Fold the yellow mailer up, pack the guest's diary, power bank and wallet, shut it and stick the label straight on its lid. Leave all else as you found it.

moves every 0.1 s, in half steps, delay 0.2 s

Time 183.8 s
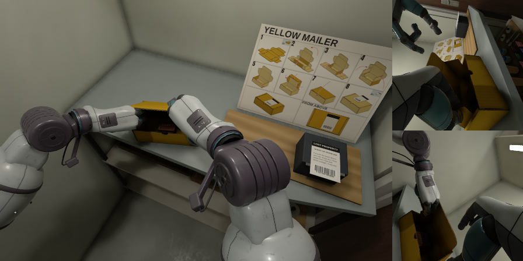C554 R493597330497579561439450562044t521514653i521602654m509554593e539631193 L450623355512563576402519499000t520452651i525436652m508444579e350622232

R459470542483534512500e461484583
R460472546481534508500e484472589
R459476550481534508500t500499500e491464593
R460480552481536508500e498456595 Lt512481492i503514493
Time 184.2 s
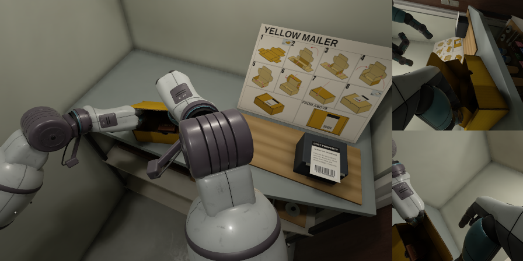C554 R486590337501586551460453579056t521506653i521610654m509554593e526631207 L450623355512563577402519499000t520452651i525436652m508444579e350622232

R461492556484536509500e501452590
R465504563485534511500e501452584
R468520573485534513500e505448578
R472532580486534515500e513442576
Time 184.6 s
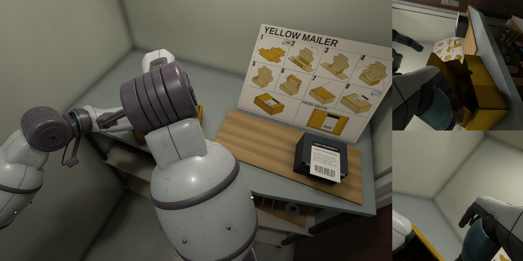C554 R477588349507592538487463592056t521505653i521610654m509554593e524621229 L450623355512563577402519500000t521452651i526435652m508444579e350622232

R478540570488530514500e519448561
R483548545491522511500e520464538
R489540520496514508500e517484514
R495520506499506504500e509494503
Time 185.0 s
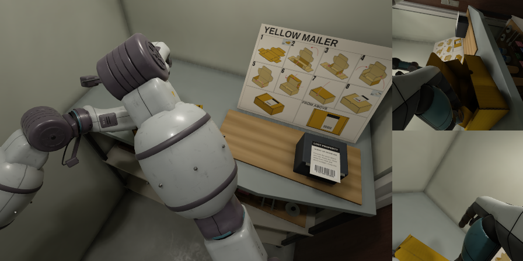C554 R473594361505596529509471595056t521505653i521610654m509554593e526612241 L450623355512563577402519500000t522452651i526435652m508444579e350622232

hold
hold
R501502502
Le510504499
Le531516490
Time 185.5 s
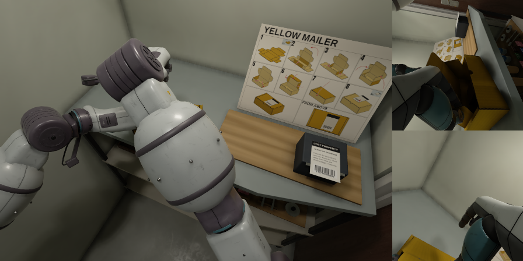C554 R472598362504596527513472595056t521505653i521610654m509554593e528610243 L450623355512563577402519500000t522452651i526435652m508444579e350622232

L503506501e552528480
Le566534475
Lt510482493i502516493e571534474
Le576534474
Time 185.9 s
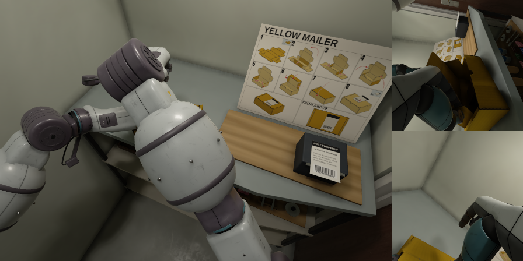C554 R472598362504596527513472595056t521505653i521610654m509554593e528610242 L450623355512563577402519500000t522452651i526435652m508444579e354625230

L503508501e580530475
Le582526474
Le583522476
L503508501496500501500e586518480
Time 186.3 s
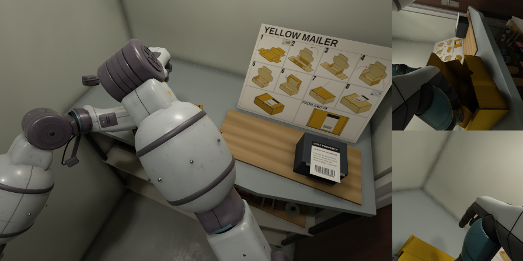C554 R472598362504596527513472595056t521505653i521610654m509554593e528610242 L450623355512563576402519500000t522452651i526435652m508444579e368631224

Le567512486
hold
hold
hold
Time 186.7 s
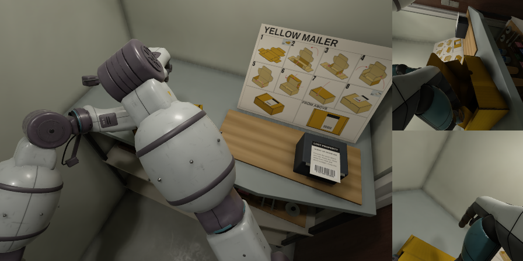C554 R472598362504596527513472595056t521505653i521610654m509554593e528610242 L450623355512563576402519500000t523452651i526435652m508444579e382635220

hold
hold
L500506500t507485495i502514494e492500502
Lt503493498i501506498e480498504
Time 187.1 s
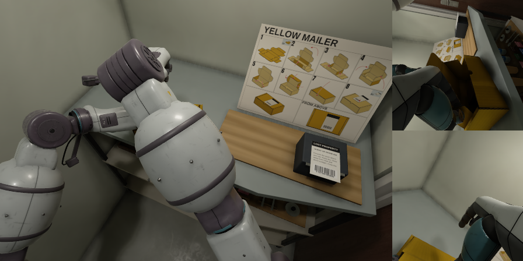C554 R472598362504596527513472595056t521505653i521610654m509554593e528610242 L450623355512563576402519500000t523452651i526435652m508444579e384635220

L499506498t501500500i501500500e472496505
L500504494t500499500i501500500e468494504
L499504477t501500500e454496493
L497504457i500500499e443498480
